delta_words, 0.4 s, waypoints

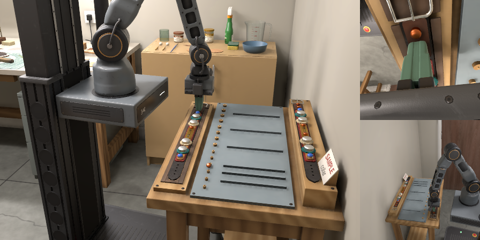R 64 498 1241, 0 100 0, 98 0 -20, 0. Base. Camera 528, 0 41 91, 100 1 0

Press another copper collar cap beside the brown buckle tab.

R down 5 tipaway 0 open 1 B500500500
